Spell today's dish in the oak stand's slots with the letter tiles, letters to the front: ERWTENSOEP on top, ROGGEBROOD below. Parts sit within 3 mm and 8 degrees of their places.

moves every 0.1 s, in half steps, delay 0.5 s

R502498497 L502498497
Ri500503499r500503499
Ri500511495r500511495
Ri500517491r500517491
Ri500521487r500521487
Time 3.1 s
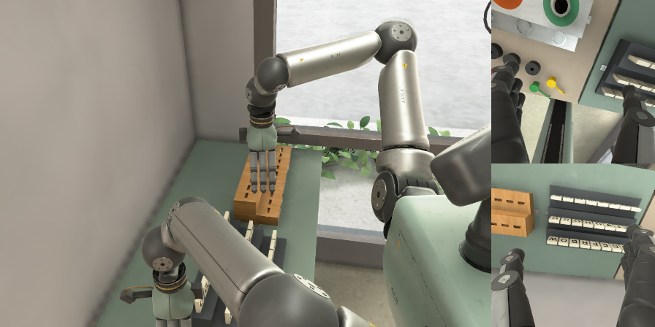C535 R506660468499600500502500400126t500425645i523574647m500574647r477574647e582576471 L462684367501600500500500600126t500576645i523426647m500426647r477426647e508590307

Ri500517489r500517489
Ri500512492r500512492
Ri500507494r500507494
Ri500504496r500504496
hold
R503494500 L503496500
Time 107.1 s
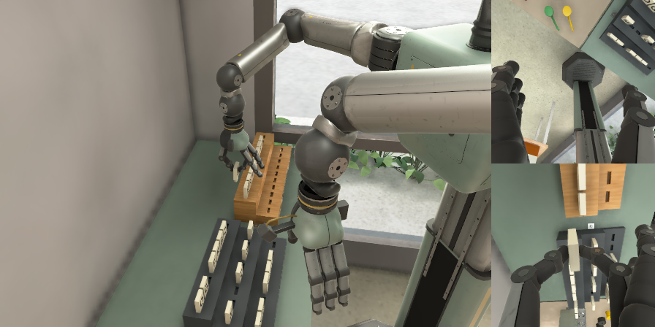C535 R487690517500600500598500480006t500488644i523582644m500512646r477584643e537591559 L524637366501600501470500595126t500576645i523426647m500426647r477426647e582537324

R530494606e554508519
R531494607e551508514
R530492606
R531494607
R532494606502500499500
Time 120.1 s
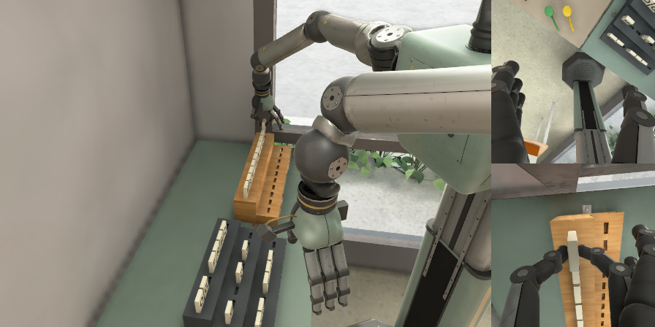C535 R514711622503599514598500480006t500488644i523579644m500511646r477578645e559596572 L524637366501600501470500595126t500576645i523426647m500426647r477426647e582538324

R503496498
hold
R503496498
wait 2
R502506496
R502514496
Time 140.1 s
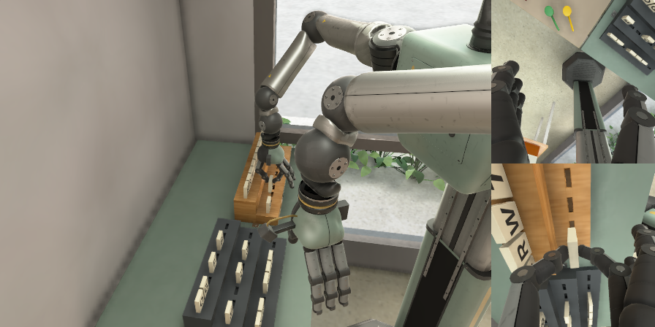C535 R516716531500600500598499480006t500488644i523579645m500511646r477578645e556596571 L524637366500600501470500595126t500576645i523426647m500426647r477426647e582538324

hold
R500506497
R500512497
R502514496
R502512496
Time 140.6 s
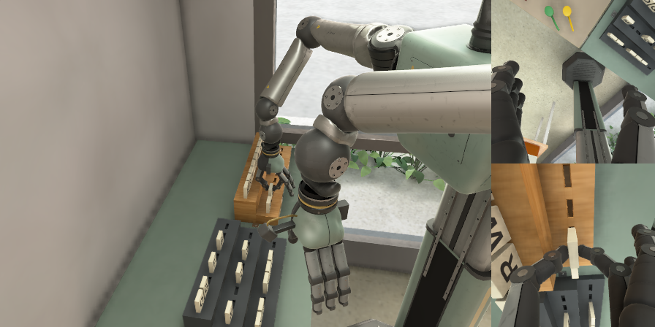C535 R516725531500600500598500480006t500488644i523579645m500511646r477578645e551599568 L524637366500600501470500595126t500576645i523426647m500426647r477426647e582538324

R502512499
R503512500
R503510498
R503508498
hold
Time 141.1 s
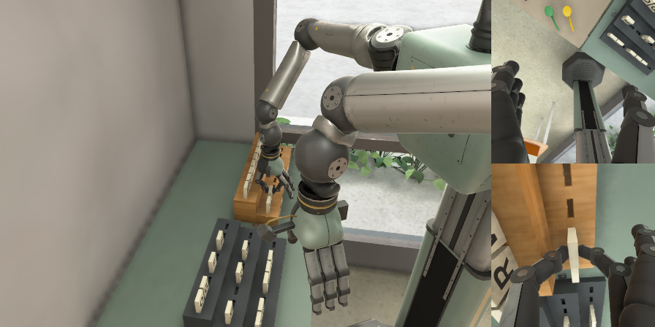C535 R516728530500600500598500480006t500488644i523579645m500511646r477578645e550600567 L524637366501600501470500595126t500576645i523426647m500426647r477426647e582538324

hold
Rt500510496m500484493
Rt500503499m500494498
Rt500499500m500501500
R502498499
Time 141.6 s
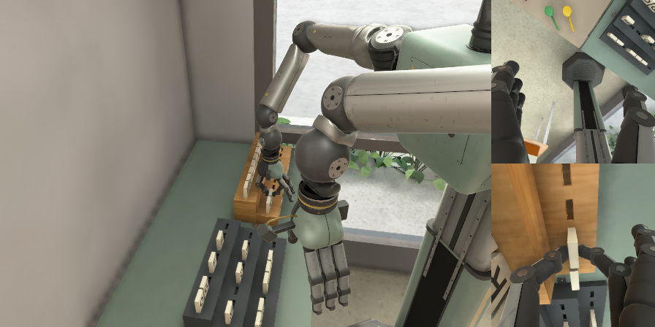C535 R516732530500600500598500480006t500488644i523579645m500511646r477578645e548602566 L524637366501600501470500595126t500576645i523426647m500426647r477426647e582538324

Rt500499500
Rt500499500m500500499
Rt500498500m500502500
Rt500498500m500502500
hold
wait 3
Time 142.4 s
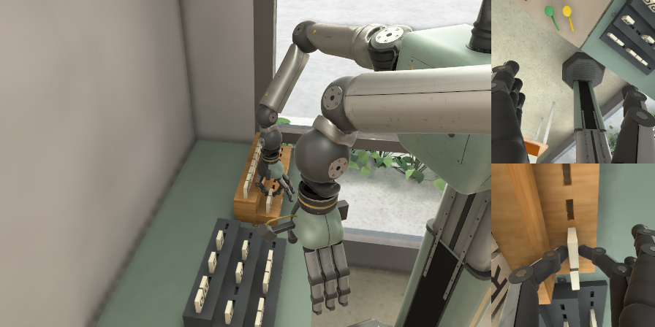C535 R516732530500600500598500480010t500486645i523579645m500513646r477578645e548602566 L524637366501600501470500595126t500576645i523426647m500426647r477426647e582538324

Rt500499500
hold
R504494499t500497500m500501500
R504482499t500496500m500502500
R503468498i500508496r500508496
R501448492i500514492m500502500r500514493
R501436484i500514492r500514492
R498440461i500512492r500513491
R499462436i500510492r500512491
R495486411i500507494e443514468
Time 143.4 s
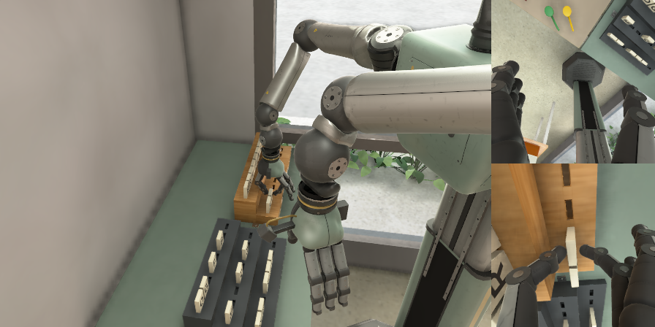C535 R516729530500600500598500480017t500482644i523579645m500516646r477578645e549601567 L524637366501600501470500595126t500576645i523426647m500426647r477426647e582538324

R493504395i500507494r500506495e420518450
R492512390
R497518387r500502498
R498520391501500502500
R497518390
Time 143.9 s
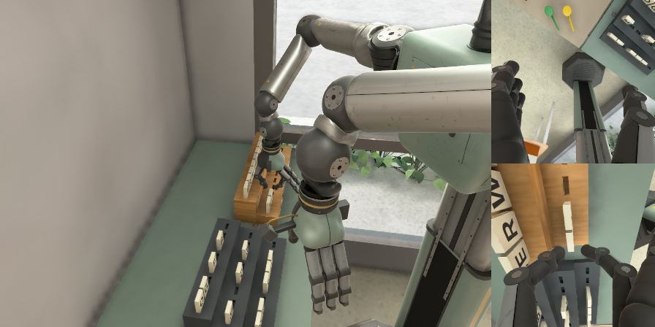C535 R516717522500600500598500480020t500480644i523596635m500518646r477596634e551598568 L524637366500600501470500595126t500576645i523426647m500426647r477426647e582538324

R497518390
R496520392
R494522399e452532406
R497524412e463528415
R500524440e479524438
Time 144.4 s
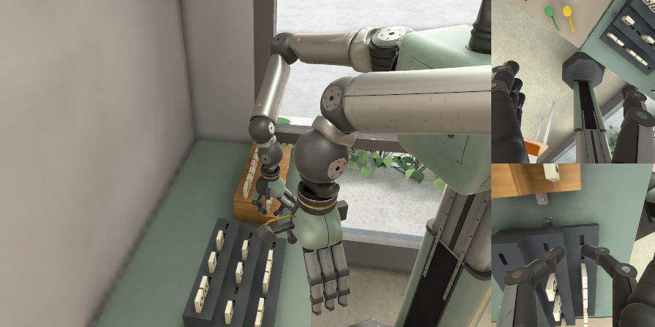C535 R514721490500600500598500480020t500480644i523602629m500518646r477602629e530605551 L524637366501600501470500595126t500576645i523426647m500426647r477426647e582538324

R502522469e491518464
R502512489
hold
hold
hold
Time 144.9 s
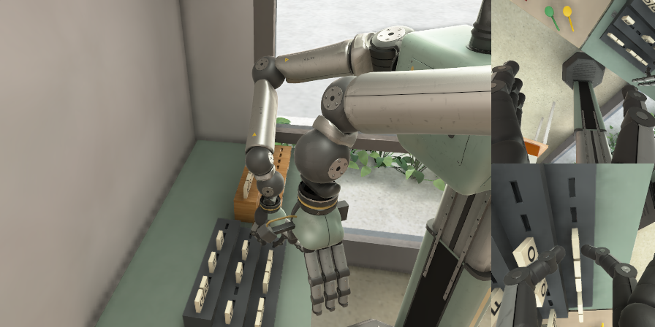C535 R512728463500600500598500480020t500480644i523602629m500518646r477602629e515615526 L524637365501600501470500595126t500576645i523426647m500426647r477426647e582538324

R500512500
R500524500t500501500m500499500
R502528499t500504500m500496500
R500526500
R503520500m500496500
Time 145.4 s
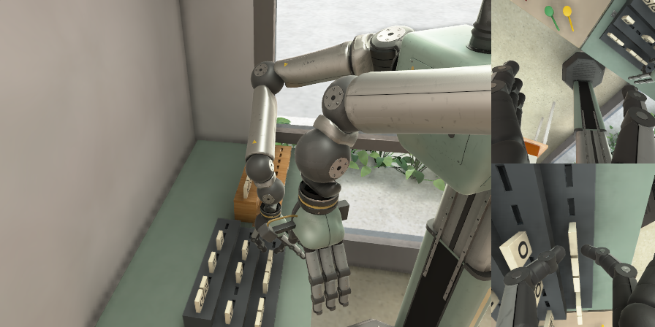C535 R512730460500600500598500480020t500480644i523602629m500518646r477602629e514617522 L524637366500600501470500595126t500576645i523426647m500426647r477426647e582538324

R503512500t500504500m500496500
Rm500496500
Rt500504500m500496500
Rt500501500m500497499
R501496502t500506497i500496503m500488495r500497503
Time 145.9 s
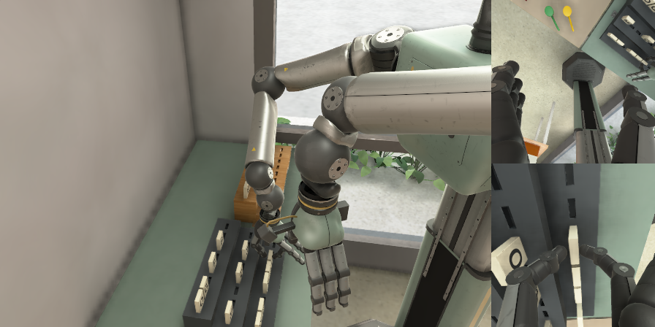C535 R512736460500600500598500480014t500483644i523602629m500515646r477602629e515620520 L524637365501600501470500595126t500576645i523426647m500426647r477426647e582538324

R501486502t500511495i500494505m500481491r500494505
R503468500t500513494i500494505m500479490
R502442499t500514494i500494505m500479490r500494505
R500422500i500494505r500494505
R501410504i500493505r500493505e492452519
R504410515i500493504r500493505e496450525
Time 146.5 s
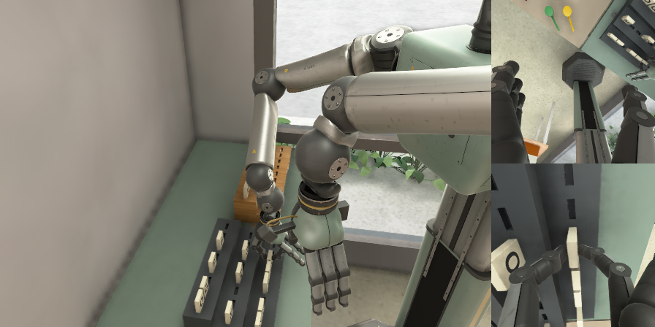C535 R512737460500600500598500480009t500486645i523602630m500512646r477602629e515621520 L524637365500600501470500595126t500576645i523426647m500426647r477426647e582538324

R506422538i500495504r500493504e509454546
R507440562i500494504r500493504e524460565
R509460586i500493504r500493504e541466584
R512474602i500497502r500493504e557472592
R512484606e565476586
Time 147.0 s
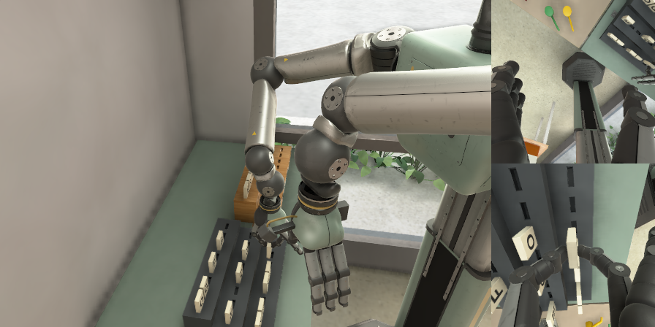C535 R512721461500600500598500480006t500487644i523593637m500511646r477593637e514613525 L524637365501600501470500595126t500576645i523426647m500426647r477426647e582538324

R511488607i500499500e573478583
R511488607i500500499e579476578
R510488606
R510488606i500498501r500499500
R514488608i500495502
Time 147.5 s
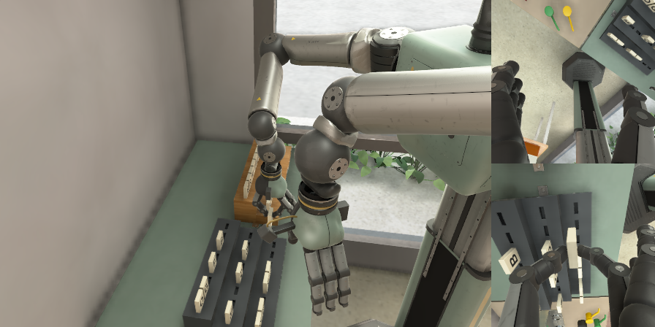C535 R513707476500600500598500480006t500487644i523584643m500511646r477584642e523602544 L524637365501600501470499595126t500576645i523426647m500426647r477426647e582538324

R512490606
R511494604r500498500
R511504597
R509520586
R507542560
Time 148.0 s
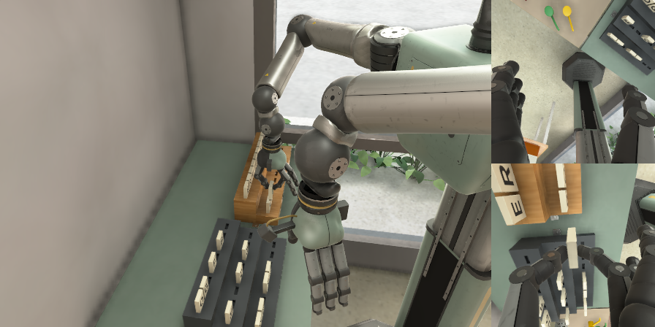C535 R515704509500600500598500480006t500487644i523584642m500511646r477580645e546596566 L524637366501600501470500595126t500576645i523426647m500426647r477426647e582538324

R505558534500500500500
R504572515
R502576503
R503558498
R504536499
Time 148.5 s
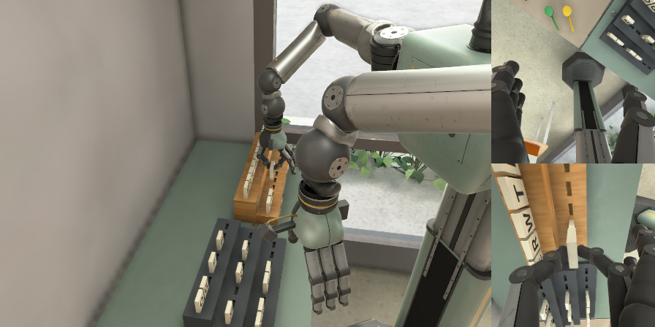C535 R518705537500600500598500480006t500487644i523578645m500511646r477577645e566592575 L524637366500600501470500595126t500576645i523426647m500426647r477426647e582538324

R504516499
R504504499
hold
hold
hold
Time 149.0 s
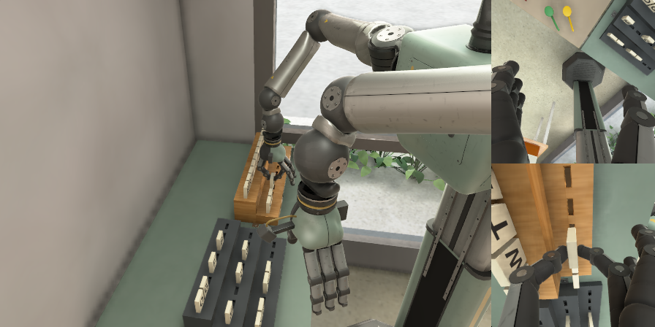C535 R518722542500600500598500480006t500487644i523578645m500511646r477577645e559595572 L524637366501600501470500595126t500576645i523426647m500426647r477426647e582538324

hold
hold
R502496496
hold
hold
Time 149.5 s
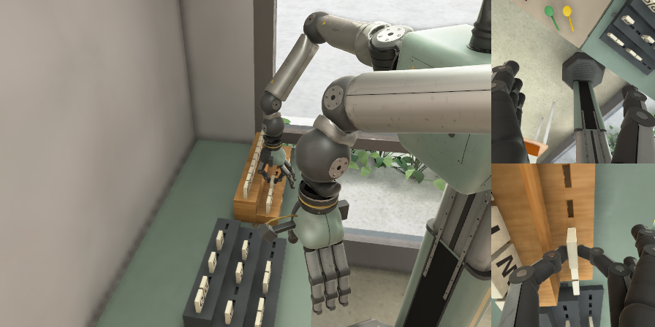C535 R518726542500600500598500480006t500487644i523578645m500511646r477577645e557596571 L524637366500600501470500595126t500576645i523426647m500426647r477426647e582538324

R502498499
hold
R502502499
R504510499500500503500
R506516498501500504500
R504516499
R502512499
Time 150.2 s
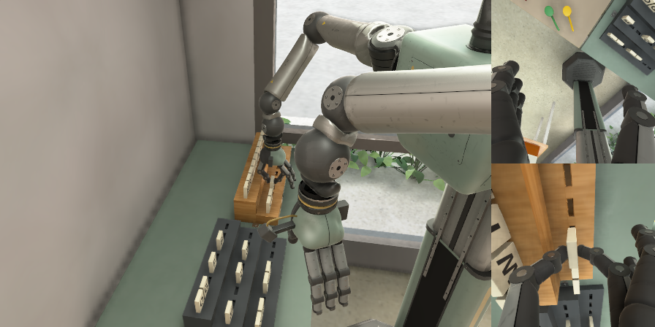C535 R518725541500600500598500480006t500487644i523578645m500511646r477577645e557596571 L524637366501600501470500595126t500576645i523426647m500426647r477426647e582538324

R502512499
R503512498
R503510498
R502504499
hold
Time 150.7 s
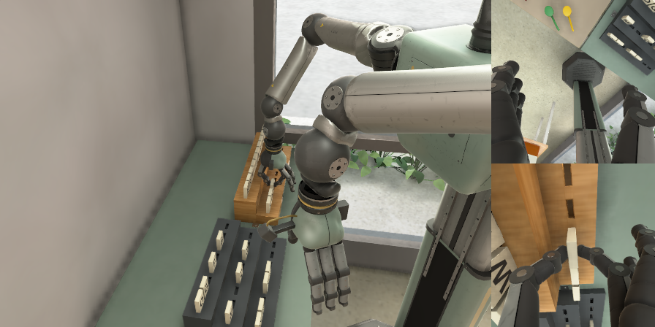C535 R518729541498600500598502480006t500487644i523578645m500511646r477577645e556597571 L524637366501600501470500595126t500576645i523426647m500426647r477426647e582538324

R503500500
hold
hold
Rt500507498m500489496
Rt500501500m500499500
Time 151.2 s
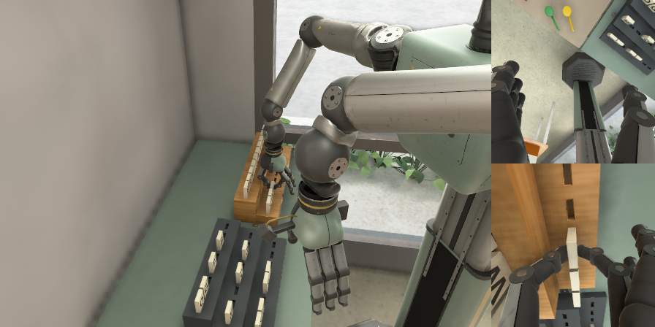C535 R518732541498600500598502480006t500487644i523578645m500511646r477577645e554599569 L524637366500600501470500595126t500576645i523426647m500426647r477426647e582538324

R503498500t500499500m500501500
hold
Rt500499500m500500499
Rt500498500i500502499m500501500r500502499
Rt500497500i500503499m500503500r500503499
R503498498
Rm500502500
hold
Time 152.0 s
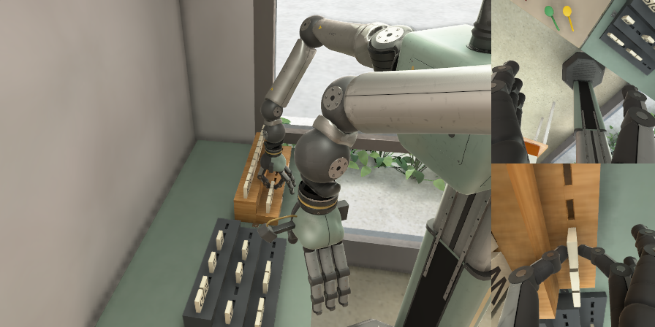C535 R518732541498600500598502480010t500485644i523578645m500513646r477577645e554599570 L524637366501600501470500595126t500576645i523426647m500426647r477426647e582538324

hold
hold
hold
hold
hold
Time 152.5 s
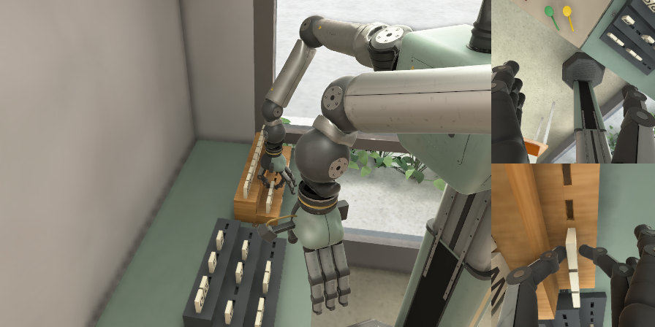C535 R518732541498600500598502480015t500483644i523581644m500515646r477580644e554599570 L524637366501600501470500595126t500576645i523426647m500426647r477426647e582538324

hold
R503490498t500497500m500501500
R503476498t500496500
R503456498t500498500i500508495m500502500r500508496
R501436494i500514492m500502500r500515491
R493432478i500513492r500516490
R481440454i500513491r500514490
R468454431i500506495
R461472415i500508493m500501500r500506495
R454486402i500504496e415516457
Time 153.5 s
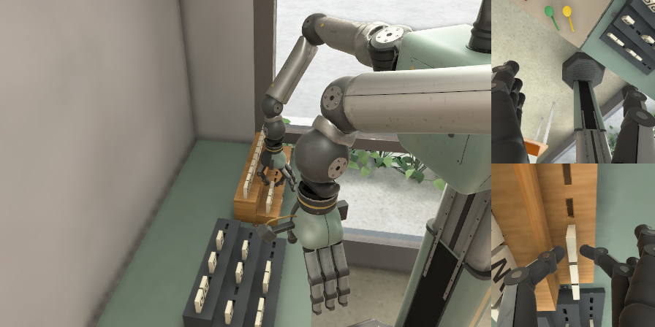C535 R518728541498600500598502480018t500480644i523581643m500516646r477580644e557597571 L524637366501600501470500595126t500576645i523426647m500426647r477426647e582538324

R455494401i500503497
R454494399r500502499
R458496399
R457494397
R454494397e420510420
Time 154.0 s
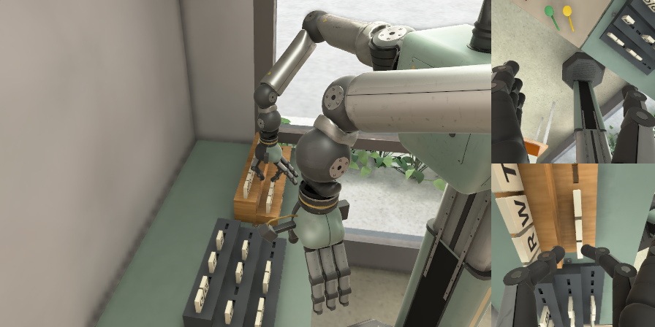C535 R512713527498600500598502480020t500480644i523599632m500518646r477600631e554596570 L524637366500600501470500595126t500576645i523426647m500426647r477426647e582538324

R455496401
R454496399
R457496400
R457496400500500500500
R456494398
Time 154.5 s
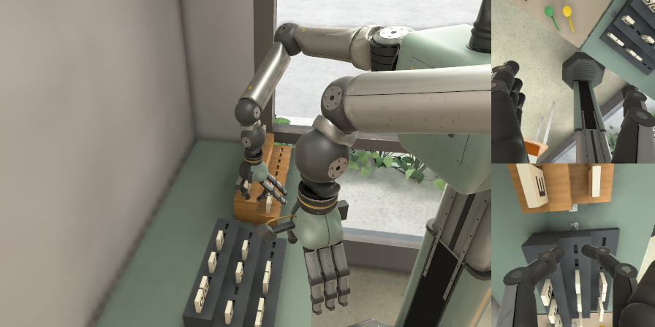C535 R499712499498600500598502480021t500480644i523602630m500519646r477603629e531600553 L524637366500600501470500595126t500576645i523426647m500426647r477426647e582537324

R457494400500500500500
R455496401500500500500
R455496401
R455496401e478502381
R455496401
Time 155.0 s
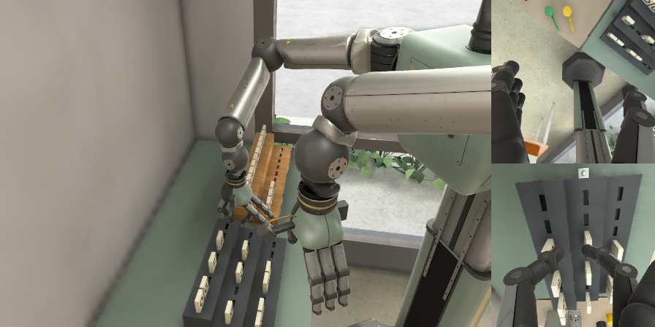C535 R486711472499600500598501480021t500480644i523602629m500519646r477603629e514603530 L524637366501600501470500595126t500576645i523426647m500426647r477426647e582538324

R459500406
R463506415
R472512436
R485518466
R494518489
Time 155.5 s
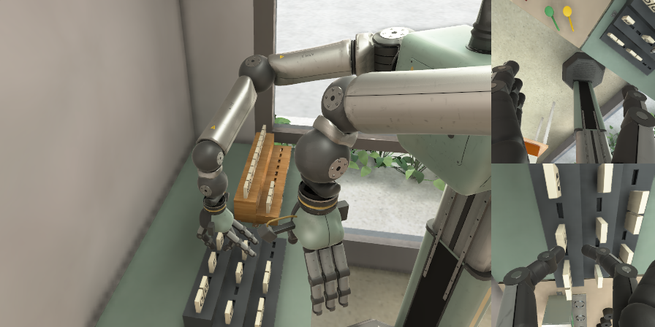C535 R473711444500600500598500480021t500480644i523602629m500519646r477603629e506605501 L524637365500600501470500595126t500576645i523426647m500426647r477426647e582537324

hold
R501500502
hold
hold
R504498502
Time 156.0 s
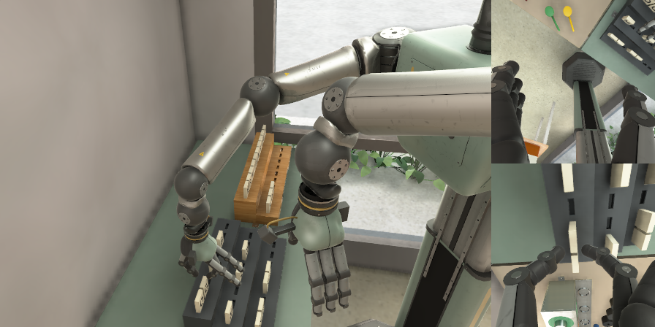C535 R465713424500600500598500480021t500480644i523602629m500519646r477603629e507609475 L524637365500600501470499595126t500576645i523426647m500426647r477426647e582537324

R504500502
R505510504
R506522505m500499500
R506528505t500504500m500496500
R505526504
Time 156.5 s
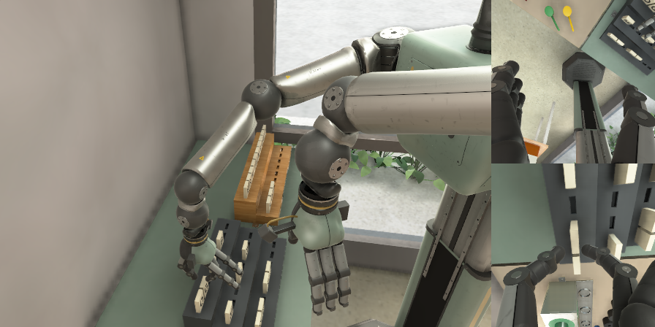C535 R464715424500600500598500480021t500480644i523602629m500519646r477603629e508610474 L524637365500600501470499595126t500576645i523426647m500426647r477426647e582537324

R504518502m500496500
R503510500t500504500m500496500
R501504502m500496500
Rt500504500m500496500
Rt500501500m500500501
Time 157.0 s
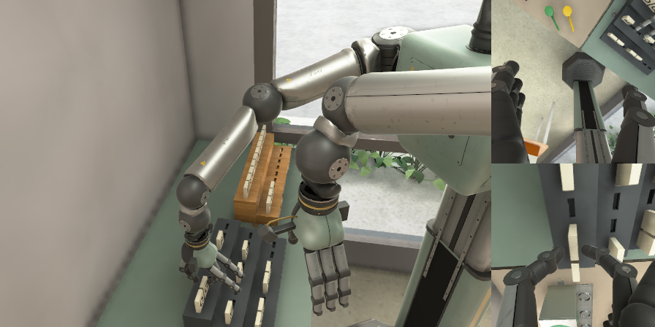C535 R465718424500600500598500480021t500480644i523602629m500518646r477603629e509613473 L524637365500600501470499595126t500576645i523426647m500426647r477426647e582537324

R504496502t500504499i500499501m500492497r500499501
R504484502t500509496i500495504m500484492r500496504
R502468503t500513494i500494505m500478488r500492506
R502444503i500494505m500480490r500493506
R502424503499500498500t500513494i500494505m500480490r500494505
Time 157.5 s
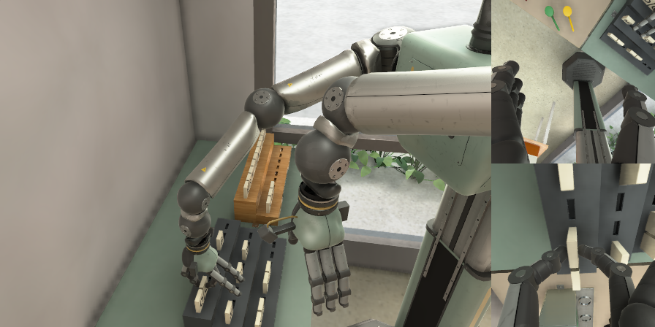C535 R465723424500600500598500480010t500485644i523602629m500513647r477603629e510615471 L524637365500600501470499595126t500576645i523426647m500426647r477426647e582537324

R505412506i500493505r500493505
R509418516i500493504
R517434535i500493504e487448545
R526450558i500493504r500495503e489452568
R536472581i500493504r500494503e495470586
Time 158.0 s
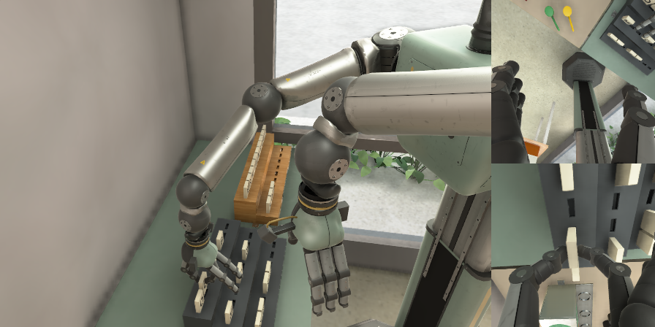C535 R465716424500600500598500480006t500487644i523597634m500511646r477596634e508611475 L524637365501600501470499595126t500576645i523426647m500426647r477426647e582537324

R542488596i500493504r500494503
R546498601i500493503r500495503
R546504601i500495503r500495503
R545504599
R546504598r500498501
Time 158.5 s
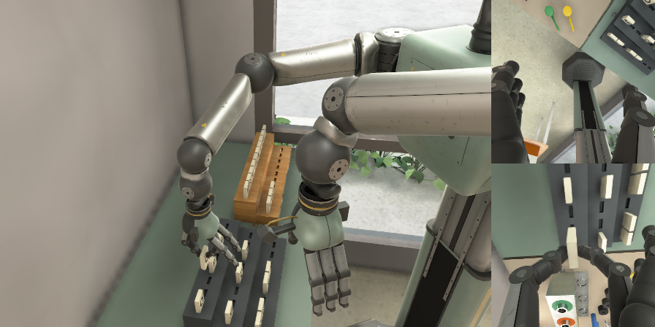C535 R468697431500600500598500480006t500487644i523587640m500511646r477589640e504597489 L524637365501600501470499595126t500576645i523426647m500426647r477426647e583538324

R546504598
R546502598
R545502596
R545502596
R546504598
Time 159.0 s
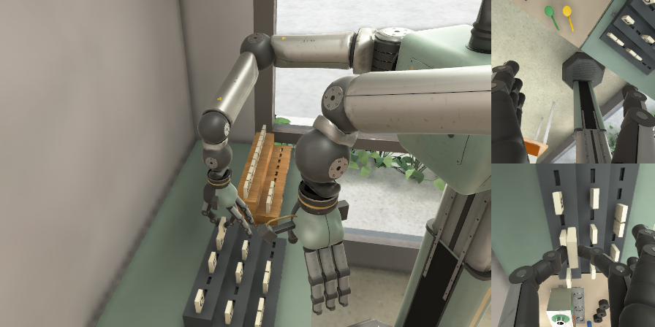C535 R479696458500600499598500480006t500487644i523579645m500511646r477581644e508595519 L524637366501600501470500595126t500576645i523426647m500426647r477426647e582537324

R545504596502500499500
R546504598
R545502596
R545502596
R547502595
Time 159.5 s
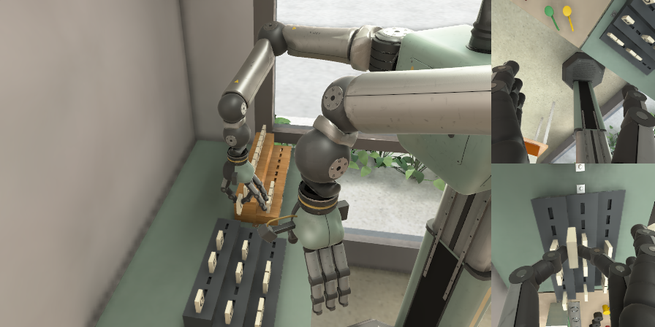C535 R491697485499600500598500480006t500487644i523578645m500511646r477580645e522594544 L524637366501600501470499595126t500576645i523426647m500426647r477426647e582538324

R547502595
R544502595
R545504596
R544508595499500498500
R542518589
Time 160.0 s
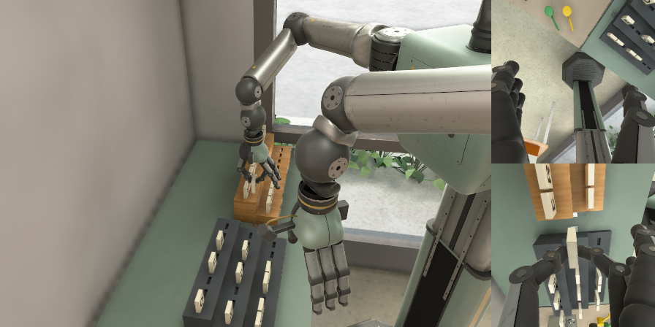C535 R502699512500600500598500480006t500487644i523578645m500511646r477580645e543594564 L524637366501600501470500595126t500576645i523426647m500426647r477426647e582538324

R539532578e550500510
R529550558e521506504
R517564535
R510572513
R504572502
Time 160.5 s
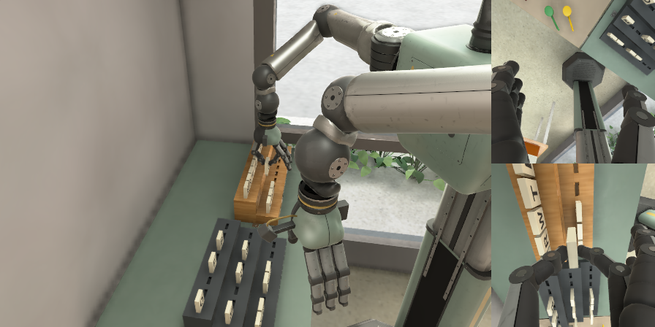C535 R513700536500600500598500480006t500487644i523578645m500511646r477580645e567592575 L524637366501600501470500595126t500576645i523426647m500426647r477426647e582538324

R502558499
R503536498
R504516499501500502500
hold
hold
